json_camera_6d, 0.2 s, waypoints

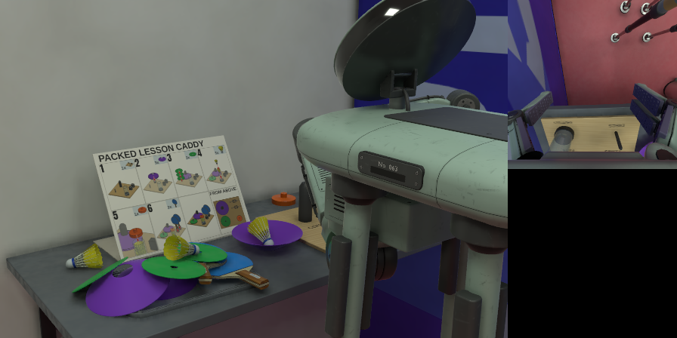R 495 85 1499, 0 97 26, -83 14 -54, 120. Base. Camera 643, 0 -97 -26
{"arm": {"position": [0.495, 0.085, 1.499], "rotation": [0.559, 0.214, -0.801, -0.829, 0.142, -0.541], "gripper": 0.120}, "base": [0.000, 0.000, 0.000]}

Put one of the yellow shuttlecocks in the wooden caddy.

{"arm": {"position": [0.495, 0.084, 1.498], "rotation": [0.559, 0.214, -0.801, -0.829, 0.143, -0.540], "gripper": 0.120}, "base": [0.004, -0.021, 0.020]}
